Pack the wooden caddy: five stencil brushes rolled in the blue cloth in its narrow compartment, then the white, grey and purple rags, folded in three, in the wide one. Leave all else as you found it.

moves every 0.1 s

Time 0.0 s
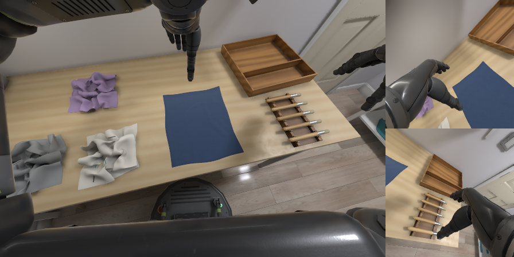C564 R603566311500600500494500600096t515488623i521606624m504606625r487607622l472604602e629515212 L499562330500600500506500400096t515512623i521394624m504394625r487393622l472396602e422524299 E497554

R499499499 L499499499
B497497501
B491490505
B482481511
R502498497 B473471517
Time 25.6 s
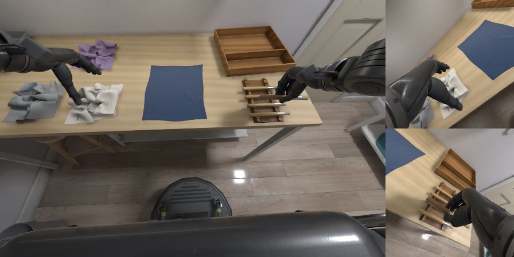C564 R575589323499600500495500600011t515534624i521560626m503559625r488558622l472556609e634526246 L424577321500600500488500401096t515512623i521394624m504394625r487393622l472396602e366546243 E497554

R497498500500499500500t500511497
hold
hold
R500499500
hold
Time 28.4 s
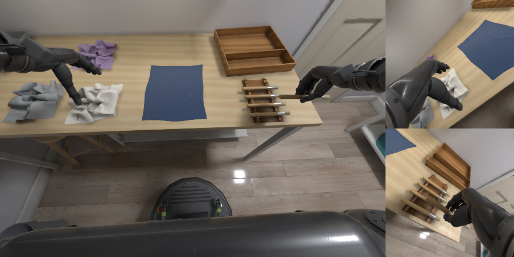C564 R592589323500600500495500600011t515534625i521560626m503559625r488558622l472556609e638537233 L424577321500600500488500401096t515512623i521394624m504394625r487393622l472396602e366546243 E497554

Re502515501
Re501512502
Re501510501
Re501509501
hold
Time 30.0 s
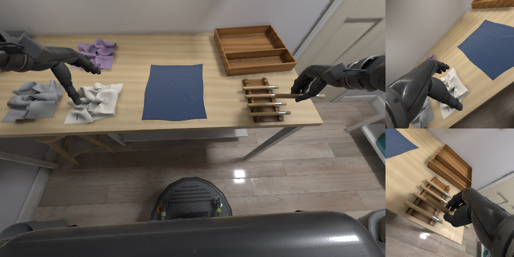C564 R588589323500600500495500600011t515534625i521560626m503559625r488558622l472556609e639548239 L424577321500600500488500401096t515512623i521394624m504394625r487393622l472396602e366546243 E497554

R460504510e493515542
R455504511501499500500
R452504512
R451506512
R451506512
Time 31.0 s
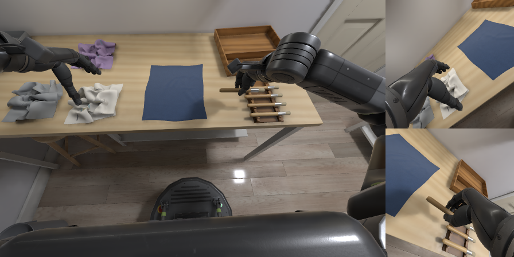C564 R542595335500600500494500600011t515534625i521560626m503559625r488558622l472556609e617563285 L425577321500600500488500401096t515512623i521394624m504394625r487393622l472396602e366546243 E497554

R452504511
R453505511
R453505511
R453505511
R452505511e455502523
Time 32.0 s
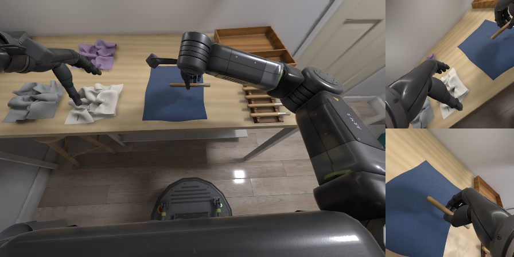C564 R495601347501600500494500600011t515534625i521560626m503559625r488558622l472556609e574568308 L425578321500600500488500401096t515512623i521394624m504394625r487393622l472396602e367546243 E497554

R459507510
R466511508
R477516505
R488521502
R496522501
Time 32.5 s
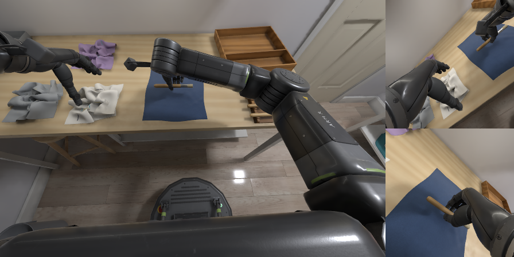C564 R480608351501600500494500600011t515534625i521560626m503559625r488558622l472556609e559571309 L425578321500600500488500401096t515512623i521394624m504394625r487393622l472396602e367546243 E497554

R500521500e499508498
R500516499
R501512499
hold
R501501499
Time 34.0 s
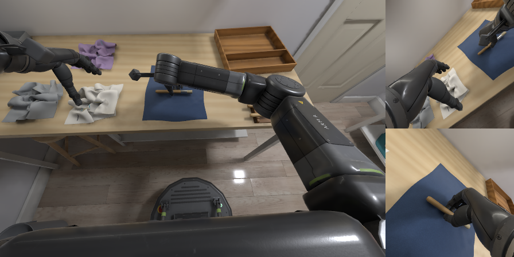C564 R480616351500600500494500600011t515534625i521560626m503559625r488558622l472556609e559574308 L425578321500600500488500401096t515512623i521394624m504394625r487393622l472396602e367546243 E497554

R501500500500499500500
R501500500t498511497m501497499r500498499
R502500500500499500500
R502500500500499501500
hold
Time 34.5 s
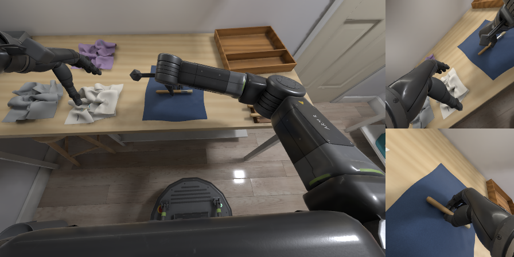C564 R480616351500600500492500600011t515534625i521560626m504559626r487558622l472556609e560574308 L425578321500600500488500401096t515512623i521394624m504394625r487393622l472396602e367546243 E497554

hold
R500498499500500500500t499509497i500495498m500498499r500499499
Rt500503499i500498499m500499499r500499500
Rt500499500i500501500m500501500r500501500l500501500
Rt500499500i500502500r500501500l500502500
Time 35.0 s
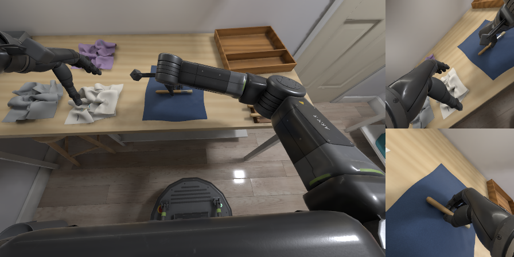C564 R480616351500600500492500600013t515532625i521560625m504560625r487559622l472556609e560574308 L425578321500600500488500401096t515512623i521394624m504394625r487393622l472396602e367546243 E497554

Rt500498500i500502500m500502500r500502500l500503500
Rt500498500i500503500m500503500r500503500l500503500
Rt500495500i500505500m500506500r500506500l500507500
Rr500506500l500508500
Rl500508500
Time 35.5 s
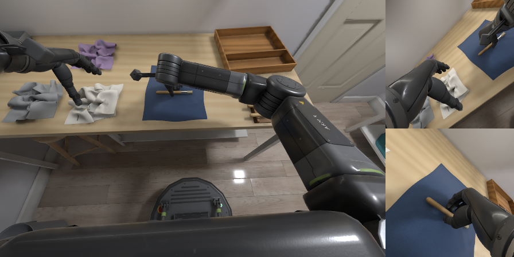C564 R480616351500600500492500600023t515528625i521566625m504566625r487565622l472564609e560574308 L425578321500600500488500401096t515512623i521394624m504394625r487393622l472396602e367546243 E497554

hold
hold
hold
R501492499t500500499
R501484499
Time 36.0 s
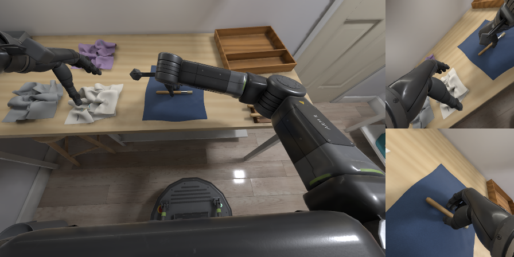C564 R480616351500600500492500600025t515527625i521567625m504567626r487567622l472569609e560574308 L425578321500600500488500401096t515512623i521394624m504394625r487393622l472396602e367546243 E497554

R503474500
R507471500
R518475500
R530483500e526491501
R542491501
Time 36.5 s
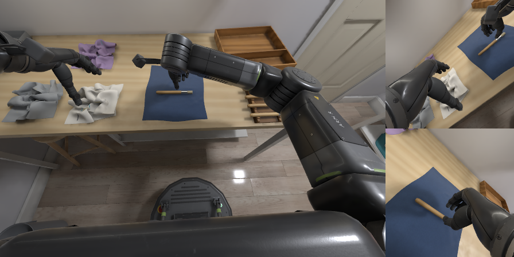C564 R488604352500600500492500600025t515527624i521567625m504567626r487567622l472569609e565569309 L425577321500600500488500401096t515512623i521394624m504394625r487393622l472396602e367546243 E497554

R547496501
R550498501500501500500
R550499501
R550499501e543499485
R550499501e542496483
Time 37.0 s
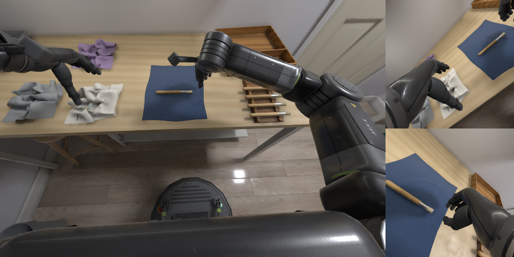C564 R512604352500600501493499600025t515527624i521567625m504567626r487567622l472569609e586570304 L425577321500600500488500401096t515512623i521394624m504394625r487393622l472396602e367546243 E497554

R550499501e541495482
R550500501
R550500501
R550498501499501500500
R550498501
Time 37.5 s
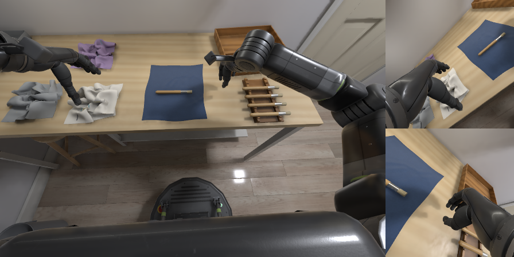C564 R536603353500600500494500600025t515527624i521567625m504567626r487567622l472569609e606568294 L425577321500600500488500401096t515512623i521394624m504394625r487393622l472396602e366546243 E497554

R550499501
R550500501e531492472
R550499501e529490471
R550498501e527490471
R548499500e523493472
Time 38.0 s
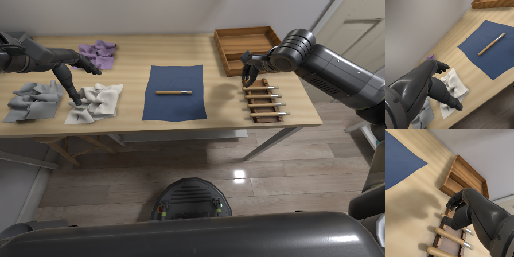C564 R559604354500600500494500600025t515527624i521567625m504567626r487567622l472569609e620564280 L425577321500600500488500401096t515512623i521394624m504394625r487393622l472396602e366546243 E497554

R546501500500501500500e520493474
R541501501
R530507501
R518513500
R508518499
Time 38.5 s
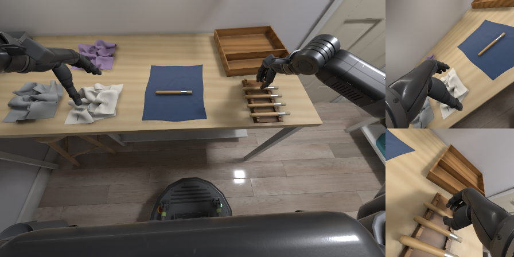C564 R575608355500600499494500600025t515527624i521567625m504567626r487567622l472569609e627563271 L424577321500600500488500401096t515512623i521394624m504394625r487393622l472396602e366546243 E497554

R503518499
R500514499
R500510499
R500505500
hold
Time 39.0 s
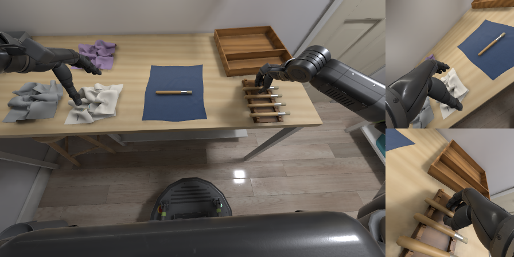C564 R575614355500600500494500600025t515527624i521567625m504567626r487567622l472569609e628565270 L425577321500600500488500401096t515512623i521394624m504394625r487393622l472396602e366546243 E497554

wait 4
R499499499
hold
hold
hold
R499498498t500504501i500495500m500494500r500495500l500495500
hold
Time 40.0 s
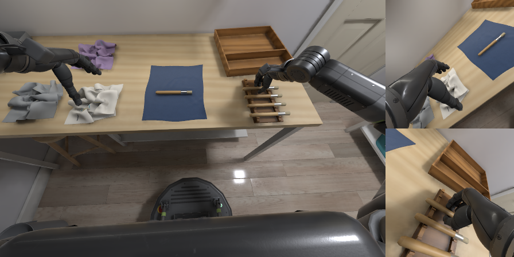C564 R574614355500600500494500600021t515528625i521564626m504564626r487564622l472566609e627565270 L424577321500600500488500401096t515512623i521394624m504394625r487393622l472396602e366546243 E497554

R500498498501500500500t500504500i500495500m500494500r500495500l500495500
Rt500506500i500494500m500494500r500495500l500495500
Rt500506500i500495500m500494500r500495500l500495500
Rt500501500i500494500m500499500r500495500l500495500
Rt501504498i500498499m500498498r500499500l500494500
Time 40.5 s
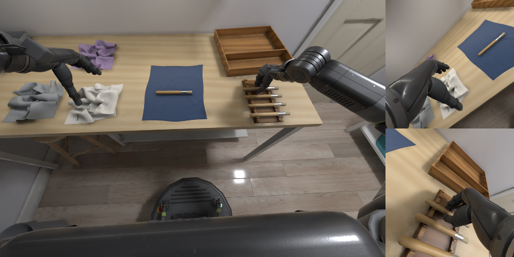C564 R575613355500600500494500600013t515531625i521558626m504559626r487558622l472558609e628565270 L425577321500600500488500401096t515512623i521394624m504394625r487393622l472396602e366546243 E497554

R500496499t501509497i500496498m500497498r500498499
R500489499t501515495i500495497m500496498r500498499
R498480499t501514496
R494475498500500499500r501498499
R484477497t500512497i499493498
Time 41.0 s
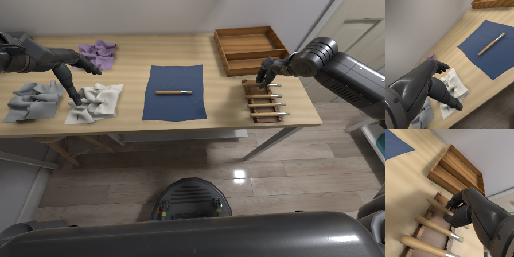C564 R573606354500600500494500600011t516533624i521559625m504558625r487558622l472555609e628563270 L424577321500600500488500401096t515512623i521394624m504394625r487393622l472396602e366546243 E497554

R469485495
R457494494499499500500
R452498493e480505527
R451499493e478505528
R451498493e476505528
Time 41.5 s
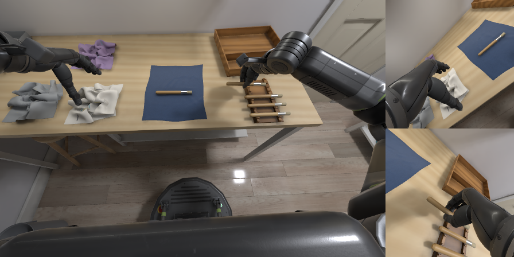C564 R552604352501600499494501600011t515533625i521559626m504558625r488557621l472555609e620565281 L425577321500600500488500401096t515512623i521394624m504394625r487393622l472396602e366546243 E497554

R451499492
R451499492
R451499492
R451499493500499500500
R451499493e464504525
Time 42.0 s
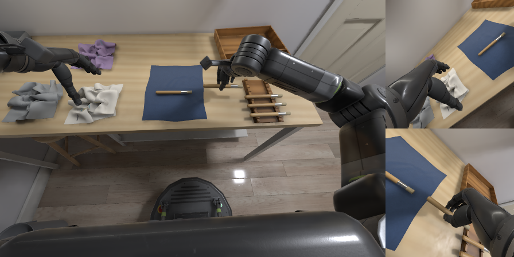C564 R528604348501600499493501600011t515533625i521559626m504558625r488557621l472555609e605569294 L425577321500600500488500401096t515512623i521394624m504394625r487393622l472396602e366546243 E497554

R451499493e462502524
R451499492e460502522
R451499492e458503520
R452499493501499501500e457503517
R452499493e456502515
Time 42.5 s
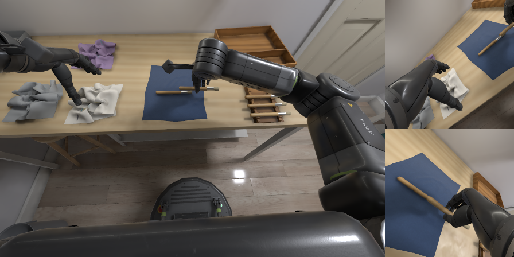C564 R504604345500600500492500600011t515533625i521559626m504558625r488557621l472555609e585570305 L425577321500600500488500401096t515512623i521394624m504394625r487393622l472396602e367546243 E497554

R453499493e455501513
R452499492e454499511
R457501493
R464505494
R475512496t499512496r500499500
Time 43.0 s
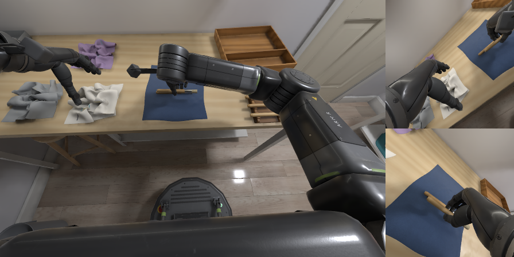C564 R483606342500600500492500600011t515533625i521559626m504558625r488557621l472555609e565570309 L425577321500600500488500401096t515512623i521394624m504394625r487393622l472396602e367546243 E497554

R486518497
R495521498
R499520498
R500516499
R501511499
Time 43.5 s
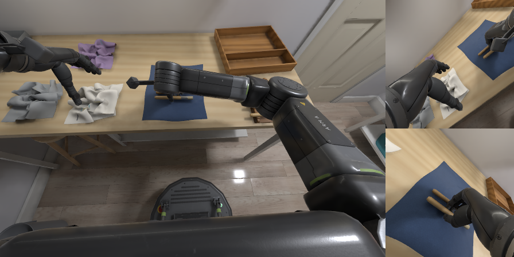C564 R480615341500600500492500600011t515533624i521559626m504558625r488558622l472555609e561575308 L425577321500600500488500401096t515512623i521394624m504394625r487393622l472396602e367546243 E497554

R501506499
R501502499
hold
R501499500
hold
Rt499509497i500494498m500497499
Rt500503499i500498499m500499499r500499500
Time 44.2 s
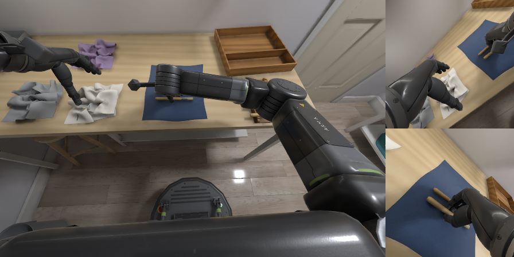C564 R481616342500600500492500600011t515533624i521559626m504558626r488558622l472555609e562576307 L425577321500600500488500401096t515512623i521394624m504394625r487393622l472396602e367546243 E497554

Rt500499500i500501500m500501500r500501500l500501500
Rt500499500i500502500m500502500r500502500l500502500
Rt500499500i500502500m500502500r500503500l500503500
Rt500498500i500503500m500503500r500503500l500503500
Rt500496500i500505500m500506500r500506500l500506500
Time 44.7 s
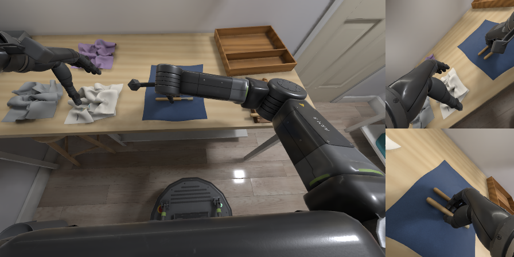C564 R481616342500600500492500600015t515531624i521561625m504560625r488560622l472557609e562576308 L425577321500600500488500401096t515512623i521394624m504394625r487393622l472396602e367546243 E497554

Rt500497500i500504500m500505500l499510500
Ri500502500m500503500r500504500l500508500
Rl501506500
Rl501502500
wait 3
Rt500501500
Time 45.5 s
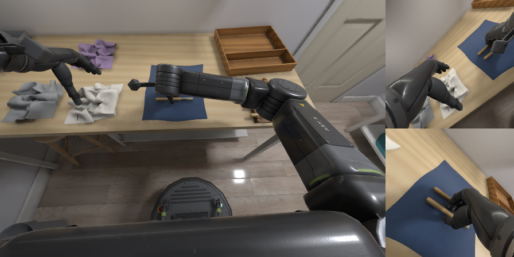C564 R481616342500600500492500600023t515528624i521565625m504565625r488566622l472568609e562576308 L425577321500600500488500401096t515512623i521394624m504394625r487393622l472396602e367546243 E497554

R502499499
hold
hold
hold
hold
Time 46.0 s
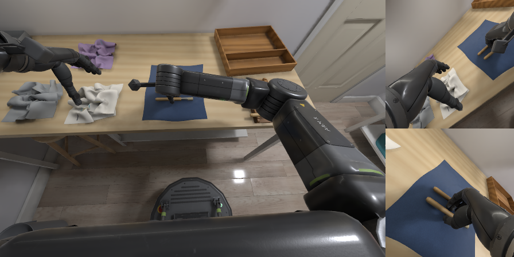C564 R481616342500600500492500600022t515529624i521565625m504565625r488566622l472568609e562576308 L425577321500600500488500401096t515512623i521394624m504394625r487393622l472396602e367546243 E497554

R501492499
R501484499
R502474499e499484505
R505470499
R517473500
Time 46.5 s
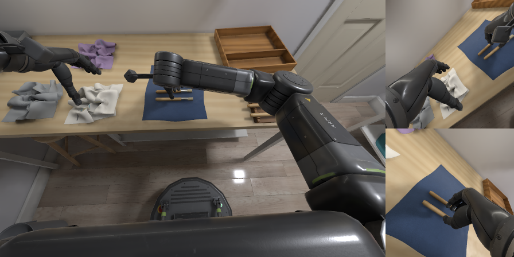C564 R482607342500600500492500600022t515529624i521565625m504566625r488566622l472568609e562572309 L425577321500600500488500401096t515512623i521394624m504394625r487393622l472396602e367546243 E497554

R529481500
R542490501
R547495500
R551499500e546499489
R550499500e545497487
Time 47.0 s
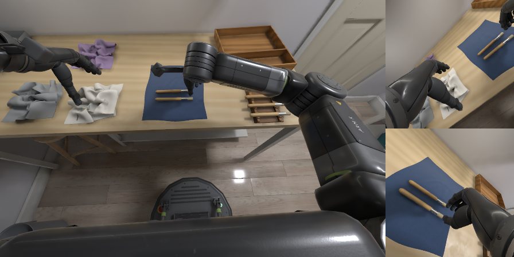C564 R502603342500600500492500600022t515529624i521565625m504566625r488566622l472568609e579570306 L425577321500600500488500401096t515512623i521394624m504394625r487393622l472396602e367546243 E497554

R551499500e545498483
R550499499499501500500e543498481
R550499500e543496478
R550499500
R550499500
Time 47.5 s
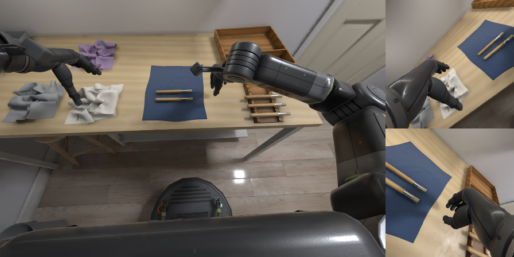C564 R524604343500600500493500600022t515529624i521565625m504566625r488566622l472568609e601569297 L425577321500600500488500401096t515512623i521394624m504394625r487393622l472396602e366546243 E497554

R550499500
R550499501
R550499501
R551499500500501499500e533489467
R550499500e531487466
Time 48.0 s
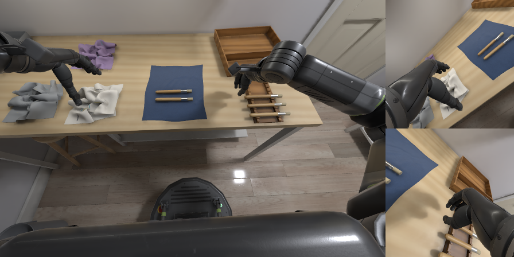C564 R550604343501600500493501600022t515529624i521565625m504566625r488566622l472568609e619566282 L424578321500600500488500401096t515512623i521394624m504394625r487393622l472396602e366546243 E497554

R550498500
R549499500
R546500500
R540502500
R529507500
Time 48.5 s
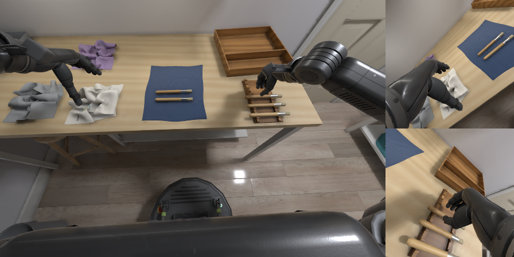C564 R570604344501600499494501600022t515529624i521565625m504566625r488566622l472568609e630561266 L424578322500600500488500401096t515512623i521394624m504394625r487393622l472396602e366547243 E497554

R519513500
R508518499
R503518499
R500515499
R500510499
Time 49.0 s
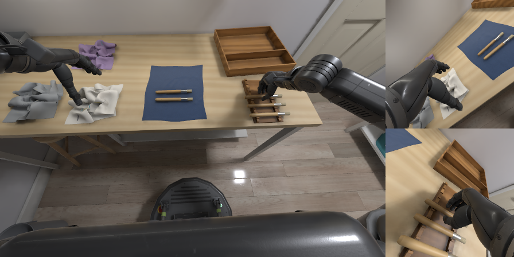C564 R575612344501600499494501600022t515529624i521565625m504566625r488566622l472568609e632562262 L424578322500600500488500401096t515512623i521394624m504394625r487393622l472396602e366547243 E497554

hold
hold
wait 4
R499499500
hold
hold
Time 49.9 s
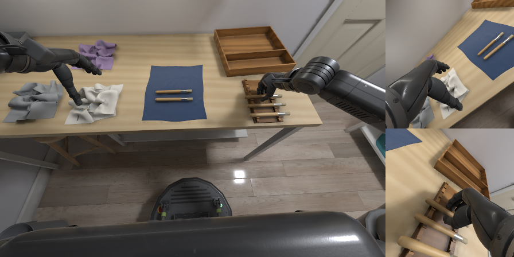C564 R575613344501600500494501600022t515529624i521565625m504566625r488566622l472568609e632562263 L424578322500600500488500401096t515512623i521394624m504394625r487393622l472396602e366547243 E497554

hold
R500499498501501501500t500503500i500497500m500497500r500496500l500497500
R500500498t500505500i500495500m500495500r500494500l500495500
Rt500505500i500495500m500495500r500494500l500495500
R500500499t500505500i500494500m500495500r500494500l500495500
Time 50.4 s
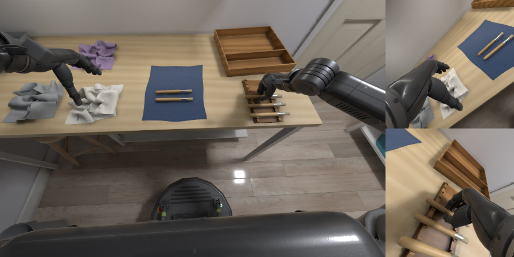C564 R575614344500600500495500600014t515532625i521561626m504561625r488561622l472563609e632562262 L424578322500600500488500401096t515512623i521394624m504394625r487393622l472396602e366547243 E497554

Rt499500500i500494500m500495500r500494500l500495500
Rt500502499i500498499m500499499r500499499l500494500
Rt500507498i500498499r500498499
R500496499t501513496i500497498m500499499r500498499
R500488499t501514496i500495498r500499500
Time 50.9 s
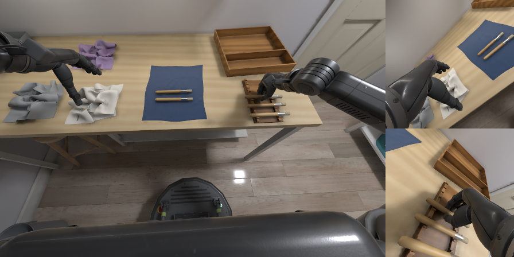C564 R575613344500600500494500600011t515533624i521560626m504560625r487559622l472556609e632562262 L424578322500600500488500401096t515512623i521394624m504394625r487393622l472396602e366547243 E497554

R498480499i499494498m500497499r500498499
R495475498t501511497i499493498r501497499
R484478497499500500500
R469485496t500511497e490501522
R457494495500499500500
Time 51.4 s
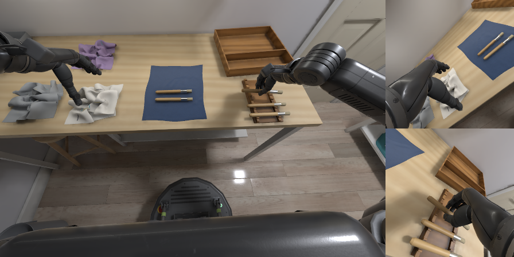C564 R567604343500600499495501600011t516534624i521560626m504559625r488557622l472556609e630561266 L424577321500600500488500401096t515512623i521394624m504394625r487393622l472396602e366546243 E497554

R452498495
R451499494500499500500
R451498494
R451498494500499500500
R450499494
